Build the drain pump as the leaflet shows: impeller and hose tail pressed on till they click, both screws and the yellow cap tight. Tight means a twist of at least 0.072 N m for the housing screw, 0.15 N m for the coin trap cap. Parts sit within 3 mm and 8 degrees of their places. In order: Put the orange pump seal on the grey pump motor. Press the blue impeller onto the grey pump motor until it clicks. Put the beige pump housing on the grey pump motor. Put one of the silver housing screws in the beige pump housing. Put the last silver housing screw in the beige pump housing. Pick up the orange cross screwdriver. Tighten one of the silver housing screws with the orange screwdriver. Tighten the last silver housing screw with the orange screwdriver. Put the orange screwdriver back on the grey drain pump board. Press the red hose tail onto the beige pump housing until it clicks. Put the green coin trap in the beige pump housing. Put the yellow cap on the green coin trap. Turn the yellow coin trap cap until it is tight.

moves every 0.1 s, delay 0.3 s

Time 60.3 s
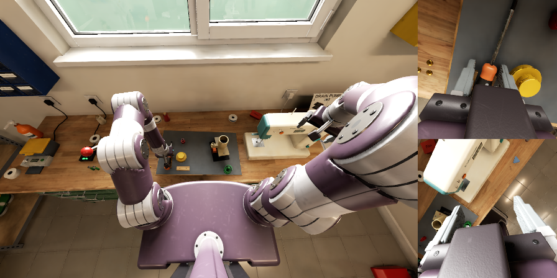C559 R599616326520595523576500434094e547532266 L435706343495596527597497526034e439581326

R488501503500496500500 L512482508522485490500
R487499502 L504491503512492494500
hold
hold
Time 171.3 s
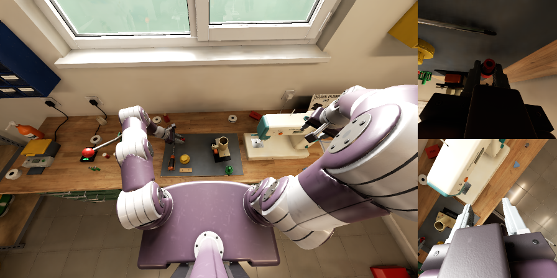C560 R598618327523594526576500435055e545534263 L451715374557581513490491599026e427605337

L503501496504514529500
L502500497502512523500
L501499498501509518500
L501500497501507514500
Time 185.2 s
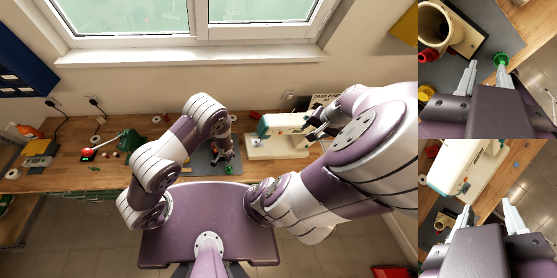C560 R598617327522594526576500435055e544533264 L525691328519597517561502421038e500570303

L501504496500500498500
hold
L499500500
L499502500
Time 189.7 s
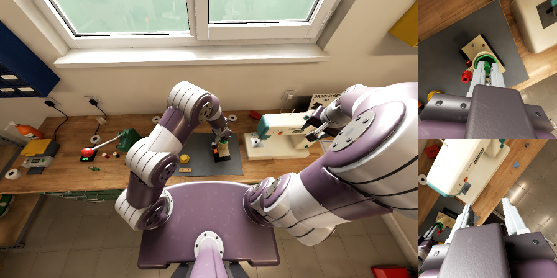C560 R598617327522594526576500435055e544533264 L519679357519595526581500442013e487566313

L499504499
hold
hold
hold
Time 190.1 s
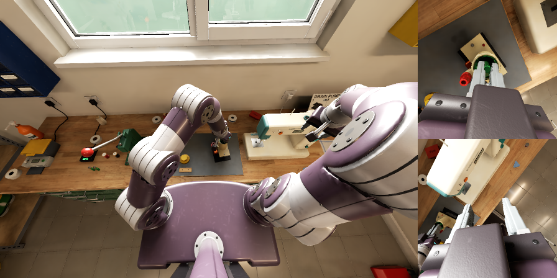C560 R598617327522594526576500435055e544533264 L519683357519594526581500442013e487568314

L499501499500500500515
L499501499500500500509
hold
hold
L499494499
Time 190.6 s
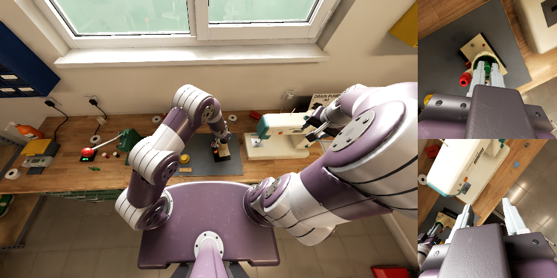C560 R598617327522594526576500435055e544533264 L519683357520594527581500442026e488568314

L499486499
L499481499
L499482499
L499487499
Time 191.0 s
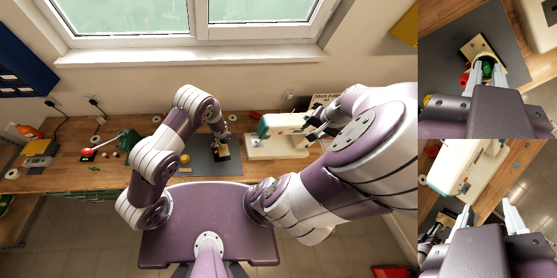C560 R598617327522594526576500435055e544533264 L519682357519594527581500442022e487567313

L499493499
hold
hold
hold
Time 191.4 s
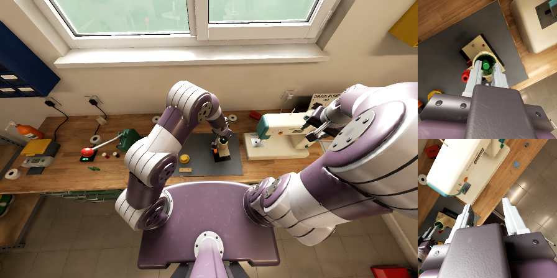C560 R598617327522594526576500435055e544533264 L519676357520594527581500442022e485563311

L485503496499496500507
L469507493498491500516
L455512490498486499500
L448514489499483498510
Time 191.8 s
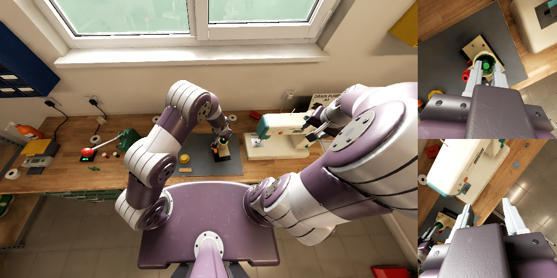C560 R598617327522594526576500435055e544533264 L517676357519595526582500443022e485563311

L443517488499481498500
L442518489499480498509
L442521489499479498500
L444523489499479498505
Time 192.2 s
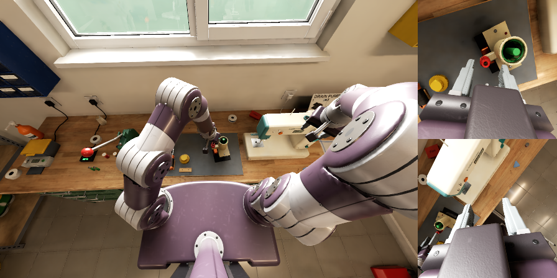C560 R598617327522594526576500435055e544533264 L498682352515595528593496463048e477562313

L446527488499478498500
L448530488497478499500
L451532486489478501500
L457530486482480502500
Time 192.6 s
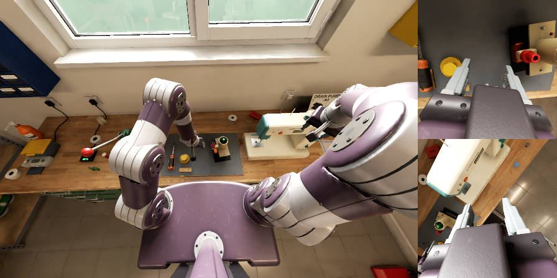C560 R598617327522594526576500435055e544533264 L476692348510595530599492493062e467568320

L466525487479483503500
L475519490481488503505
L487510494488493502500
hold
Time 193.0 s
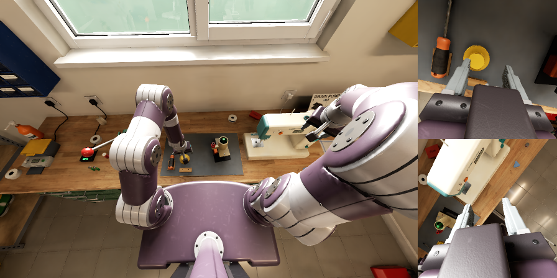C560 R598617327522594526576500435055e544533264 L458704342502599511597496523062e456578328

L500499499
hold
hold
L499500500500500500503
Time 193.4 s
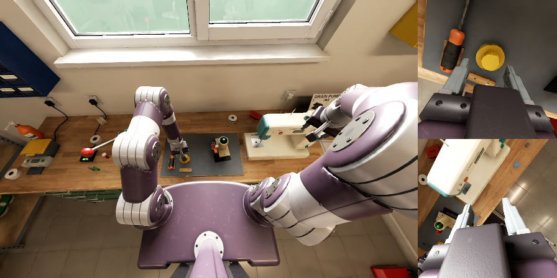C560 R598617327522594526576500435055e544533263 L455707340500600500596500529067e454580330

hold
L500499499500500500495
hold
L500500499
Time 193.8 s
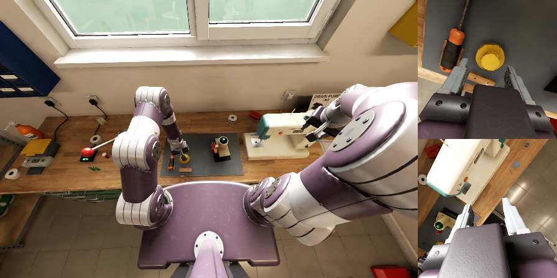C560 R598617327522594526576500435055e544533264 L455707341500600500596500529070e454581330

L503508499
Re500500500 L505516498e504517501
L504519498e504519501
Re499502499 L502517499e501518500
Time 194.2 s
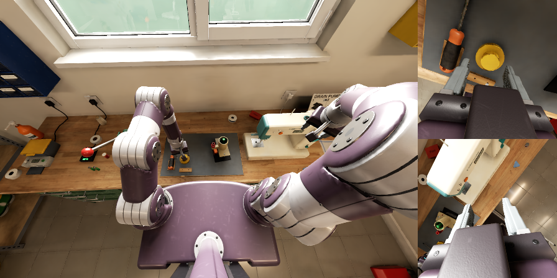C560 R598617327522594526576500435055e544533264 L455708341500600500596500529065e455582331

Re500500499 L501514499e500514500
Re500498500 L500510499e499511500
Le499505501
L499501499
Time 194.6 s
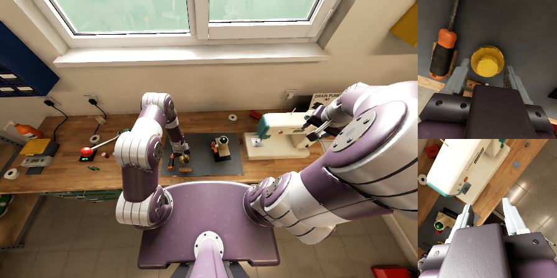C560 R598616327522594526576500435055e544533263 L457715340500600500596500529065e456588331

hold
hold
hold
Re500500501 L499500500500500500460e500501495
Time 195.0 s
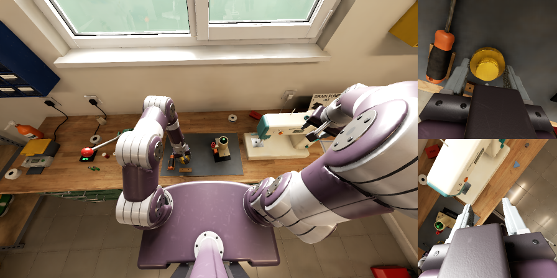C560 R598617327522594526576500435055e544533264 L456717340500600500596500529065e456590331

L499500500500500500460
L499499499500500500460
L499499498500500500490
L500497499500499500490
L505485500500496500490
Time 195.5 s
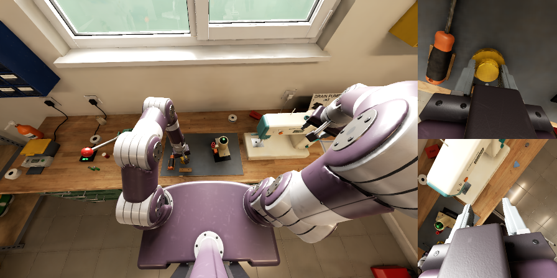C560 R598616327522594526576500435055e544533264 L456717341500600500596500529039e455591330

L511471502500492500500
L521460504500484500500
L529454506500477500500
L535451507500474500500
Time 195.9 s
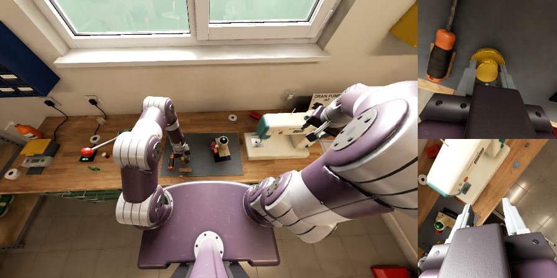C560 R598616327522594526576500435055e544533263 L458713341500600500595500533039e457585328

L536452507499473499500
L538454508499470499500
L541457510499469499500
L545461511500471499500
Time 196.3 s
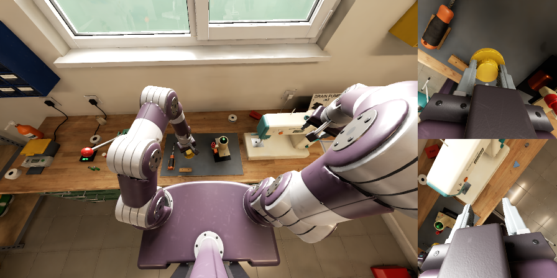C560 R598616327522594526576500435055e544533264 L470694344499600501579500561039e465570320

L549466511500474499500
L553473511499474499500
L555479512499473499500
L553487513500473499500
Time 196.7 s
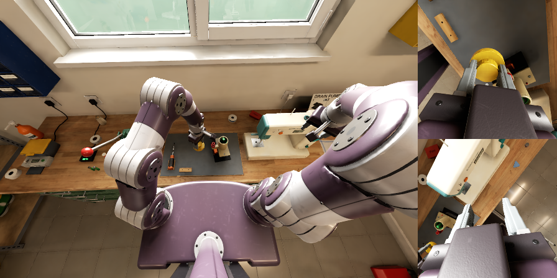C560 R598616327522594526576500435055e544533264 L487677348499600500547500588039e473561313

L548495511500475499500
L539503509500480499500
L528508506501485499500
L515506503501492499500
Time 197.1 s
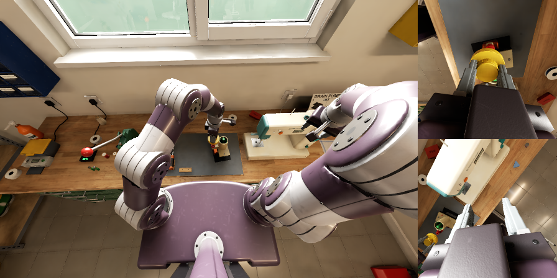C560 R598616327522594526576500435055e544533264 L508670354499600499511501599039e483565313

hold
hold
hold
L500507500
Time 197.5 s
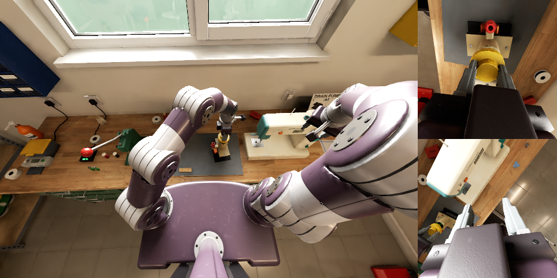C560 R598617327522594526576500435055e544533263 L518673356499600500493500600039e488570314

L500514502
L500516501
L499514500
L499512499
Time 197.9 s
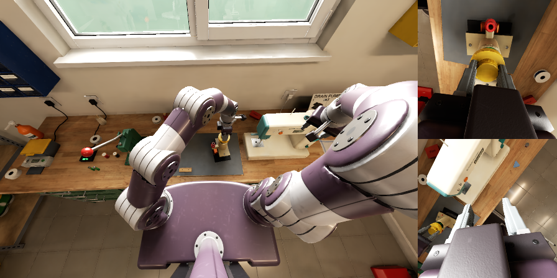C560 R598616327522594526576500435055e544533264 L519675357500600499493501600039e489572315

L498509499
L499504499
hold
hold
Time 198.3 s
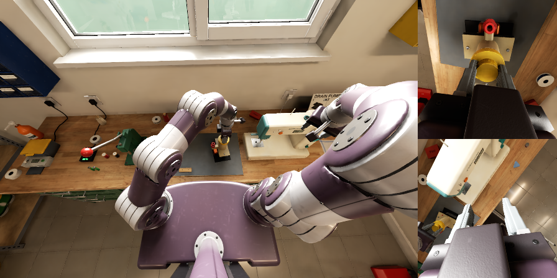C560 R598617327522594526576500435055e544533263 L519681357500600499493501600039e490575317

L500500499500521499500
L500500499500542499500
L500500499500552500500
L500500499501553500500
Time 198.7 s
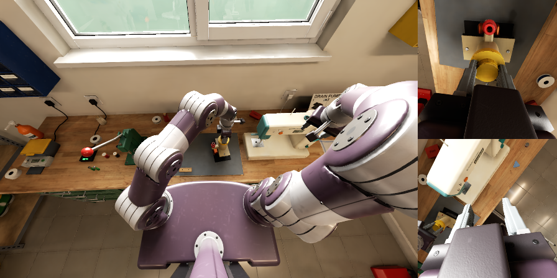C560 R598616327522594526576500435055e544533264 L519681357500600500495500600039e490576317

L500500499501554499500
L500500499500553500500
L500500499500553500500
L500500499501554499500
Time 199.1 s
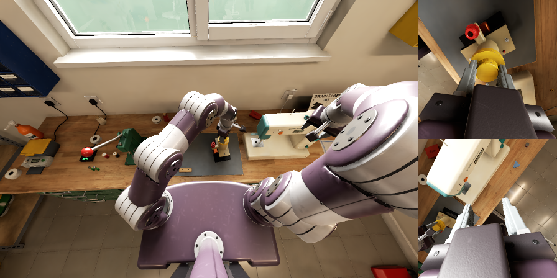C560 R598616327522594526576500435055e544533264 L519681357499600500564501577039e490576317

L500500499501553499500
L500500499500553500500
L500500499500553500500
L500500499500553499500
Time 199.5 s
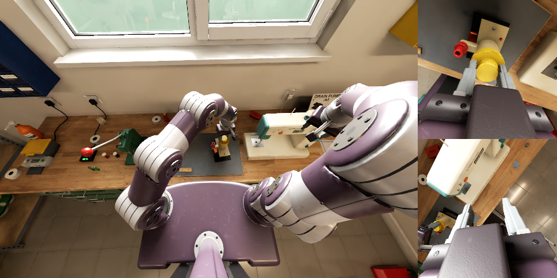C560 R598616327522594526576500435055e544533264 L519681357499600500600501510039e490576317

L500500499500553499500
L500500499501553500500
L500499499501552499500
L500499499500553499500
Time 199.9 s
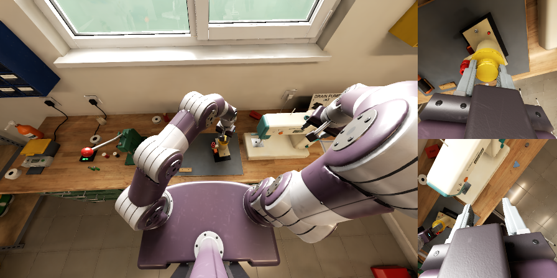C560 R598616327522594526576500435055e544533264 L519682357499600500578500438039e490576317

L500499499500553500500
L500499499501553500500
L500499499501553500500
L500499499500553500500
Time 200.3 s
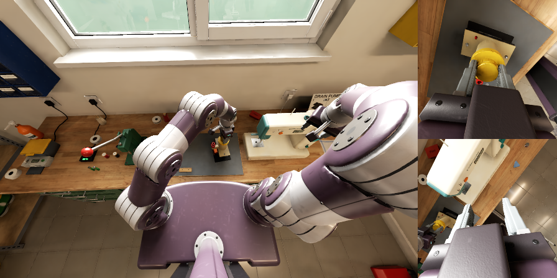C560 R598616327522594526576500435055e544533264 L519682357500600500513500401039e490576316

L500499499501553500500
L500499499501553500500
L500499499501553500500
L500499499500550499500
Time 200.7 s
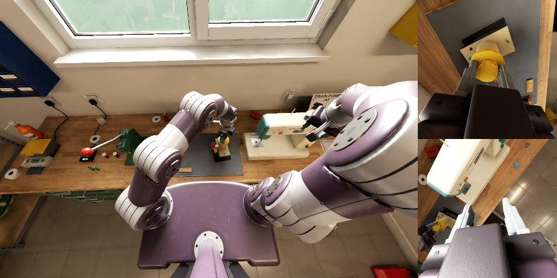C560 R598616327522594526576500435055e544533264 L519682357500600500440500420039e490576316

L500499499500532499500
hold
hold
hold
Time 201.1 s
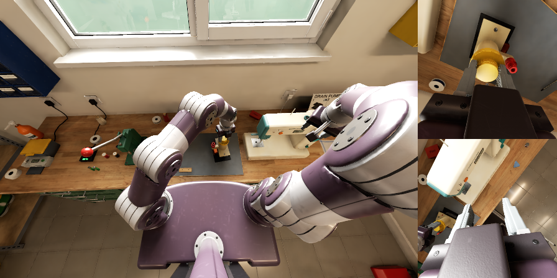C560 R598616327522594526576500435055e544533264 L519682357500600499402500479039e490576317

L500499499501500499515
hold
L499499499500499500500
hold
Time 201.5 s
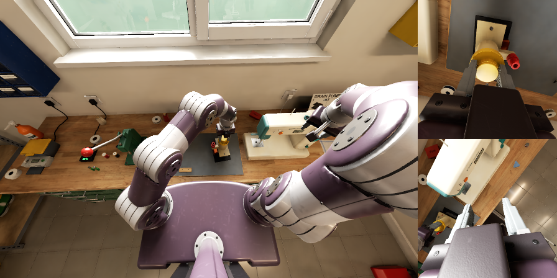C560 R598616327522594526576500435055e544533264 L519682357500600500401500484040e490576316

L498499499500488500500
L499499499500468499500
L499499499500452500500
L499499499500446500500
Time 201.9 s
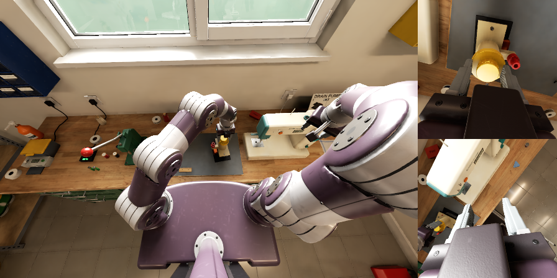C560 R598617327522594526576500435055e544533264 L519682357500600500402500482054e489576317

L499499499500445500500
L499499499500446500500
L499499499500447500500
L499499499500447500500
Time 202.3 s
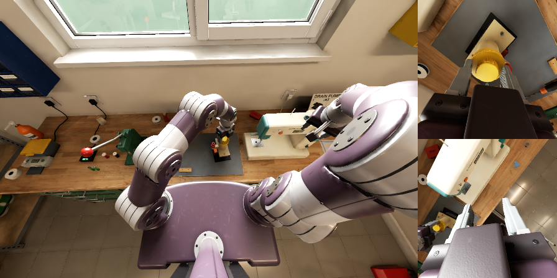C560 R598617327522594526576500435055e544533264 L519682357500600500435500424054e489576316

L499499499499446500500
L499499498499446499500
L499499499500446500500
L499499499500445500500
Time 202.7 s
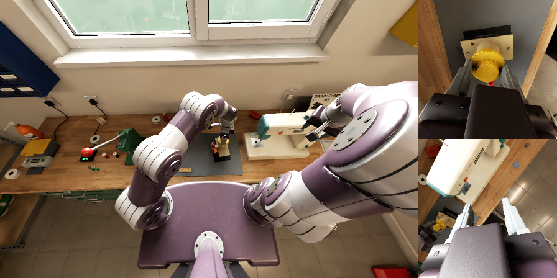C560 R598616327522594526576500435055e544533264 L519682357500600501507501400054e490576316

L499499499500446500500
L498499498500446500500
L499499498500446500500
L499499499500446499500
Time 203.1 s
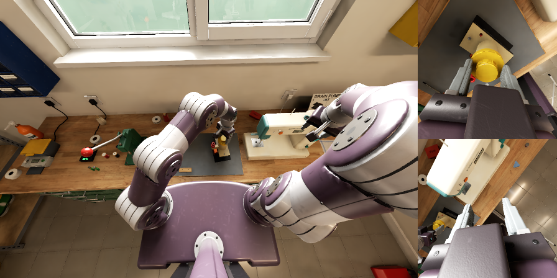C560 R598617327522594526576500435055e544533264 L519682357500600500576500435054e490576316

L499499499500446499500
L499499499500446500500
L499499499499446500500
L499499499500446500500
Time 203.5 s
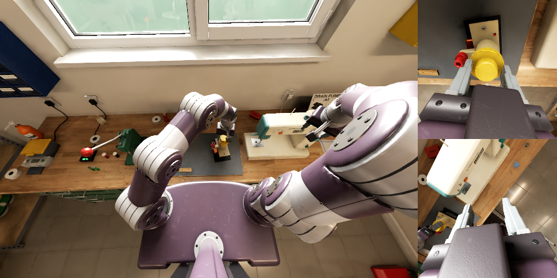C560 R598616327522594526576500435055e544533264 L519682357500600500600500508054e489576316

L499499499500446500500
L499499499500446500500
L499499499500446499500
L499500499500446500500
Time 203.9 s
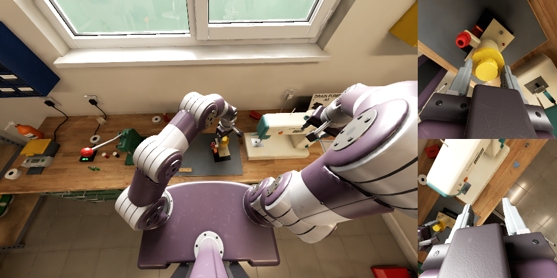C560 R598617327522594526576500435055e544533264 L519682357499600500565501576054e490576316

L499500499500458500500
L499499499500479500500
L499499499500495500460
L499499499501500500460
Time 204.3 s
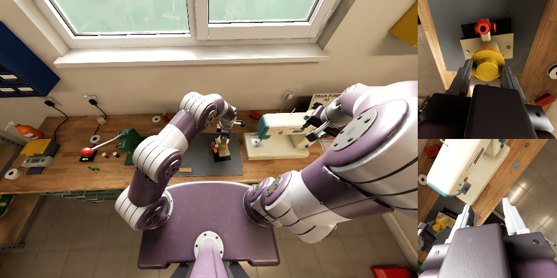C560 R598616327522594526576500435055e544533264 L519682357500600499494501600054e490576317

L499499499501500500460
L499499499500500500490
L499499499500512500490
L499499499501533500490
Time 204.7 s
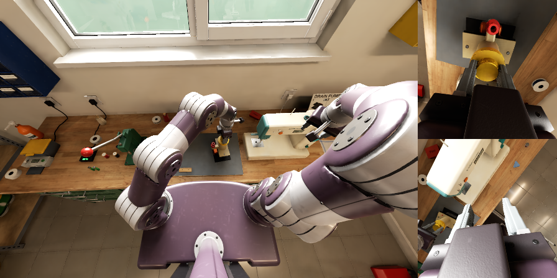C560 R598617327522594526576500435055e544533263 L519682357500600500483500599039e489576317

L499499499500548500500
L499499499500553500500
L499499499501554499500
L499499500501554499500
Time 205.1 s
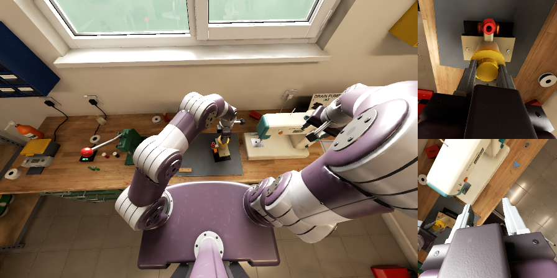C560 R598617327522594526576500435055e544533264 L519682357500600499514501599039e490576317

L499499500501554500500
L499499500501554500500
L499499500501554499500
L499499500500555499500
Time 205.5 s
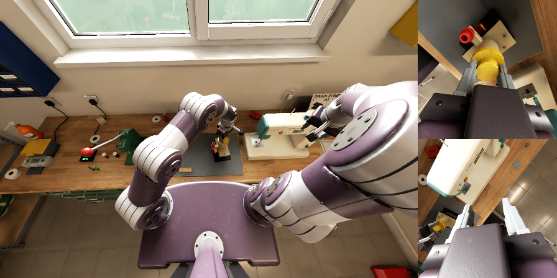C560 R598617327522594526576500435055e544533264 L519682357499600499579501561039e490576317

L500499500500554500500
L500499500501554499500
L500499500501554499500
L500499500501554499500
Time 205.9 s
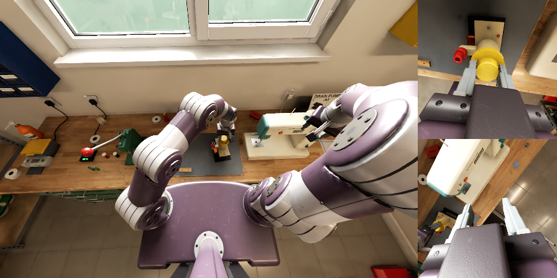C560 R598616327522594526576500435055e544533264 L519682357499600500599501486039e490576317

L500499500500554500500
L501499500500554500500
L501499500500554499500
L501499499501554499500
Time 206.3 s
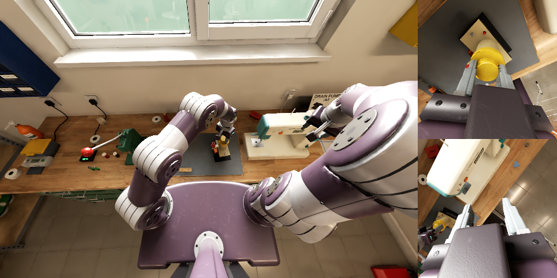C560 R598616327522594526576500435055e544533264 L519682357500600500561500420039e490576316

L501499499501554499500
L501499499500553500500
L501499499501554500500
L501499499501554499500
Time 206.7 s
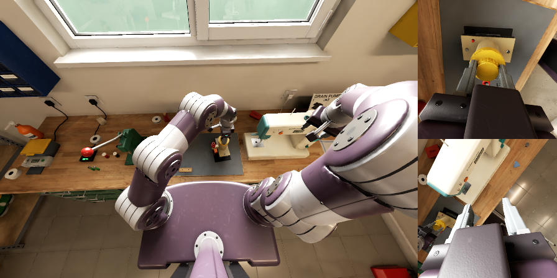C560 R598616327522594526576500435055e544533264 L519682357500600500486500401039e490576316

L501499498500554499500
L501499498500554499500
L500499498500543499500
L500499498500521499500
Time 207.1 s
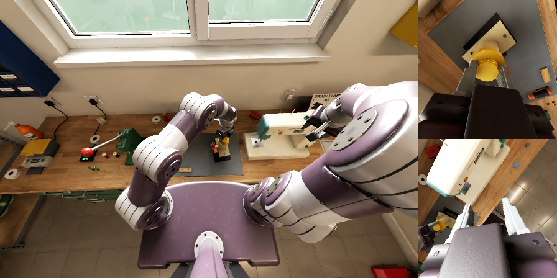C560 R598616327522594526576500435055e544533263 L519682357500600500421500439039e490577316

L500499498500506499500
hold
hold
L500499498500499499515
